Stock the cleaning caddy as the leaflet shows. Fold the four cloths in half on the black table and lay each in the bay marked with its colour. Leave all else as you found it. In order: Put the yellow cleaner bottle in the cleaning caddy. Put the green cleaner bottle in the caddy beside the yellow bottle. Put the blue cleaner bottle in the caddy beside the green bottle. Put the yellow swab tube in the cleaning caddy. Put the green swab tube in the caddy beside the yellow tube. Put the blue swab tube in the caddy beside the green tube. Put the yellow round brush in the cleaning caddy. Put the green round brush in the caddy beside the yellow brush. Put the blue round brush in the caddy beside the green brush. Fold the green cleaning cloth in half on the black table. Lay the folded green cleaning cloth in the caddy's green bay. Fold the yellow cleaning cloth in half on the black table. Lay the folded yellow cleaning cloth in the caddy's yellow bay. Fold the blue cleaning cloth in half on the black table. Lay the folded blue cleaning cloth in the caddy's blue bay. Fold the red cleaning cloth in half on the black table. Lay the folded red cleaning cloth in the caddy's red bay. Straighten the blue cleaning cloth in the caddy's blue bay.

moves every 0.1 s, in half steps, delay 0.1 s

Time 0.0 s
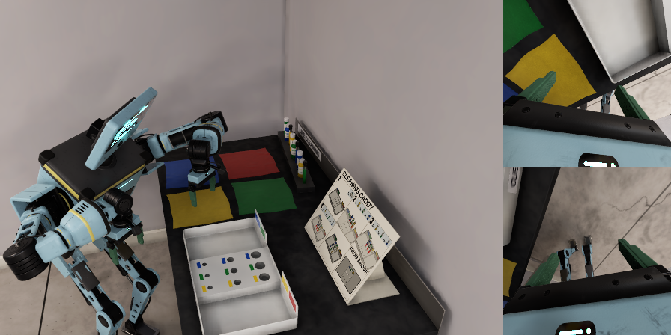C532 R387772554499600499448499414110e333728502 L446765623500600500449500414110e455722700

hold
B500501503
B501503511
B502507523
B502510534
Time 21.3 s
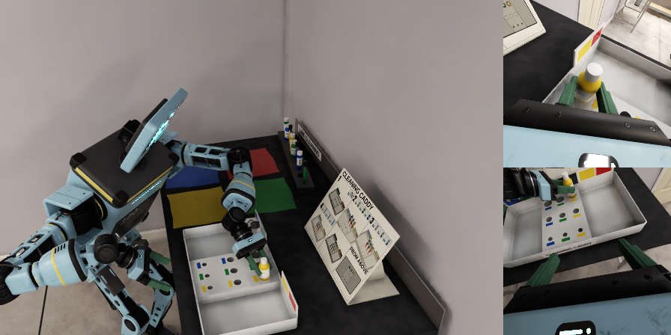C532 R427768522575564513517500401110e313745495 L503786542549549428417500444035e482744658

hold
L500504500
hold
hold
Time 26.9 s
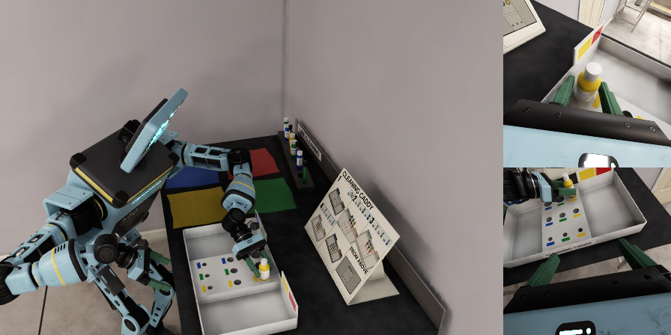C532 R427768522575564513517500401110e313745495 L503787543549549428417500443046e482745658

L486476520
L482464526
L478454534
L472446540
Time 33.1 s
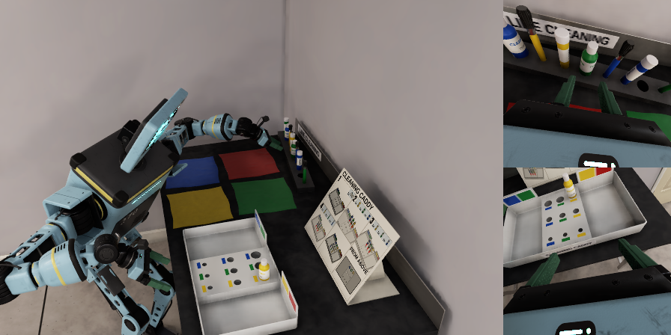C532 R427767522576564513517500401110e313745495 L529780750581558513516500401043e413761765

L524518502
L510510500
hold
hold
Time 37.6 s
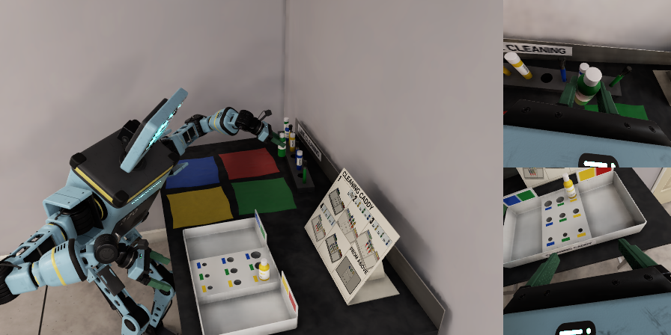C532 R427768522575564513517500401110e313745495 L531760719582557500499500400035e426756763

L487488396500518500500
L487490396500518500500
L485492396500516500500
L485492396500516500500
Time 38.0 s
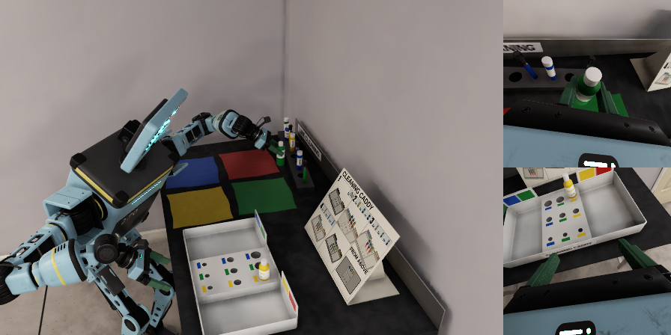C532 R427768522575564513517500401110e313745495 L529758699582557490488500401035e436751760

L487490396500516500500
L487490398498516500500
L483492398500518500500
L479492398500518500500
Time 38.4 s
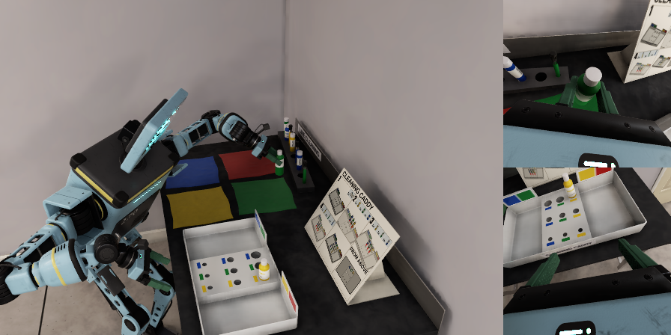C532 R427768522575564513517500401110e313745495 L525756673579557479475500403035e448745753

L473494398500518500500e548466456
L465496402500518500500
L461496404500518500500
L457502404500518500500
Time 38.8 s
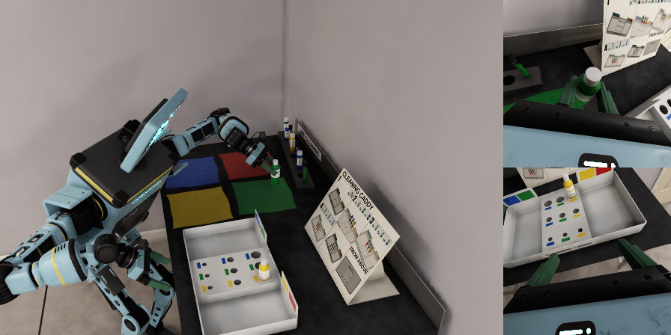C532 R427768522575564513517500401110e313745495 L519755651576557469462500408035e460738744

L457498404498520500500e540472444
L455498404498520500500e538470442
L455498404500518500500e540472432
L455500404500518500500e538476430
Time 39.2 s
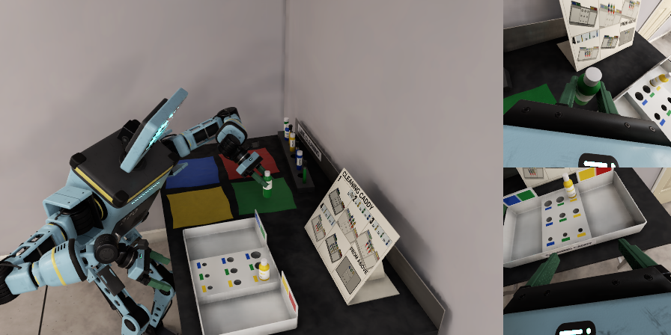C532 R427768522575564513517500401110e313745495 L511755632571557459451500413035e469732732

L457500404500520500500e532474428
L455498404500520500500
L455498406500518500500
L455500404500518500500
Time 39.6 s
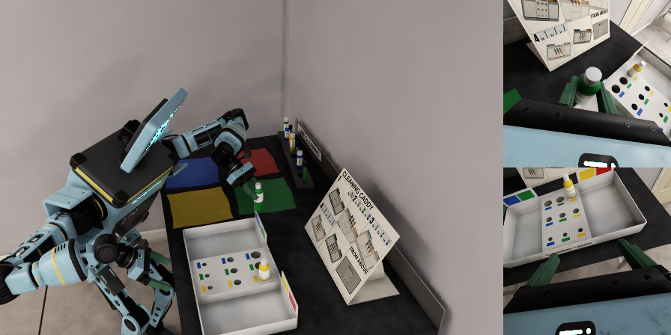C532 R427767522575564513517500401110e313745495 L500755608564558449437500422035e477727715

L455500404498518500500
L455498406498518500500e512486416
L457500406500518498500e508484420
L469506410500516498500
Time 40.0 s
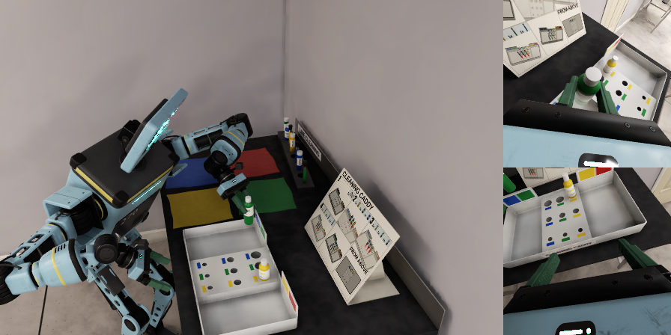C532 R427768522575564513517500401110e313745495 L491755587556558441428500431035e481724697

L486516418500514500500
L510528428
L526534440498504500500
L522524466
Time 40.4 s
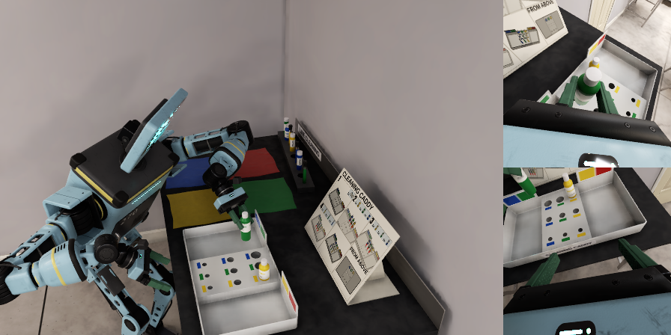C532 R427768522575564513517500401110e313745495 L489760569551558436422500437035e483725680

L510510490
L502500502
hold
hold
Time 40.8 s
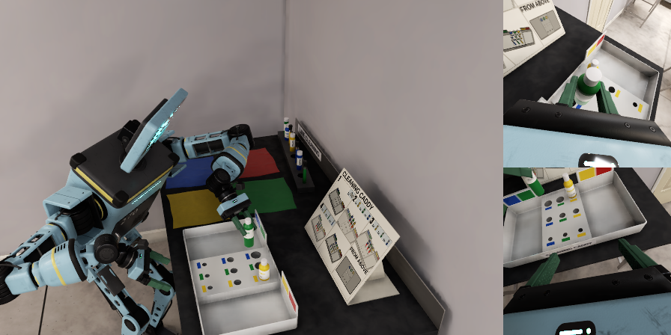C532 R427767522575564513517500401110e313745495 L491762567551557436422500438035e483727677

hold
hold
L502498502
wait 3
L518520476
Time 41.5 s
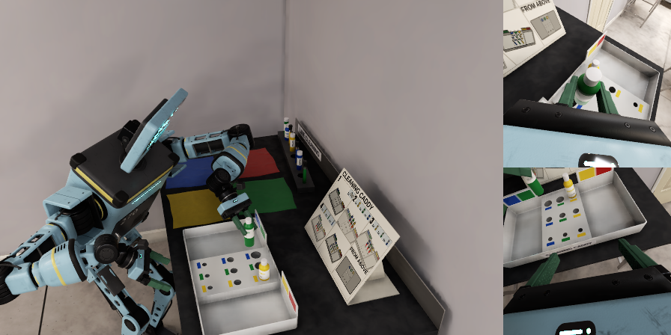C532 R427768522575564513517500401110e313745495 L492762567551557436422500438035e483727677

L534540456
L532546458
L524536470
L514526482500500500500
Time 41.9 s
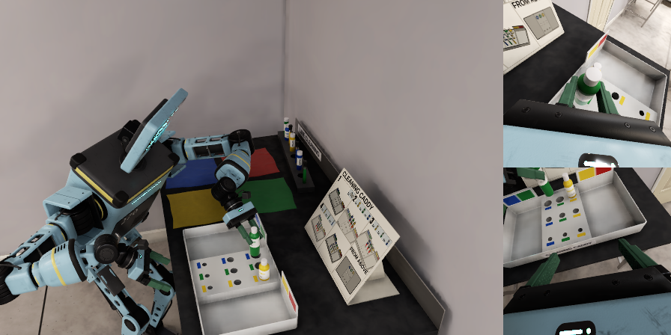C532 R427768522575564513517500401110e313745495 L497769560551557436422500438035e484732672

L508516492
L502506496
L500502498
hold
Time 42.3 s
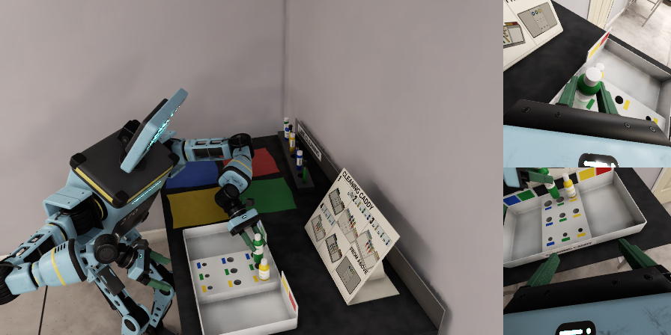C532 R427768522575564513517500401110e313745495 L499772557551557436422500438035e484734669

hold
L502504500
L504510498
L506514494
L506516494
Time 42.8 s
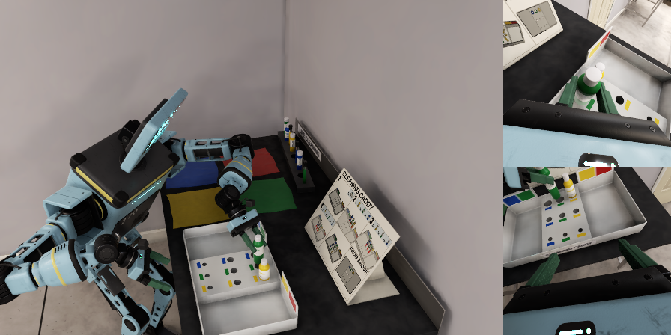C532 R427768522575564513517500401110e313745495 L500774557551557436422500438035e484735669

L504514496
L502510498
L502504500
hold
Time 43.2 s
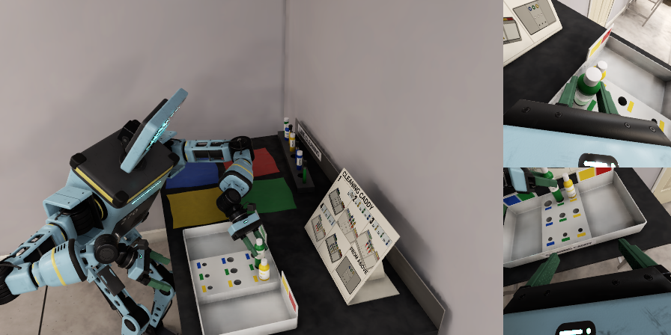C532 R427768522575564513517500401110e313745495 L500777556551557436422500438035e484737668

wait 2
L500502500
hold
L500508500
L500512502
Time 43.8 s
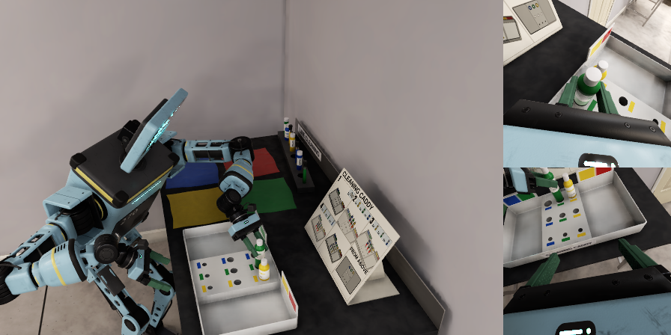C532 R427768522575564513517500401110e313745495 L501777556551557436422500438035e484737668

L500516502
L500516500
L500520500e500504498
L500524500
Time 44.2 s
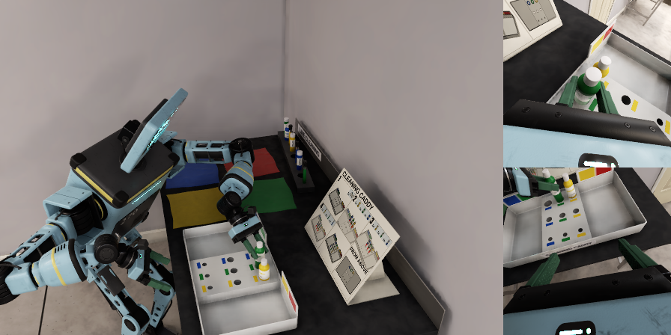C532 R427768522575564513517500401110e313745495 L501780556551557436422500438035e484739668

L500524500
L500524500
L500516500
L500512500
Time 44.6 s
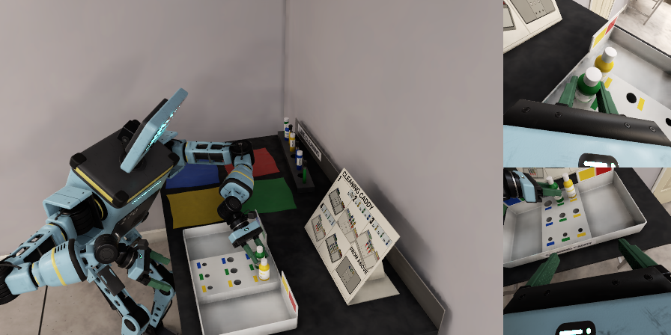C532 R427768522575564513517500401110e313745495 L501786556551557436422500438035e484741667

L500510500
L500508500
L500510500
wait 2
L500510500502500500511
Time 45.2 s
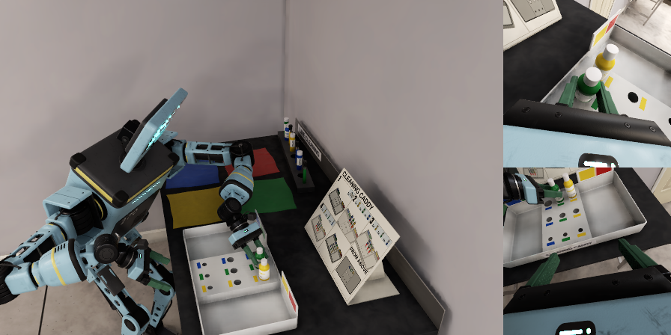C532 R427768522576564513517500401110e313745495 L501787556551557435422500438035e484742667

hold
hold
hold
hold
hold
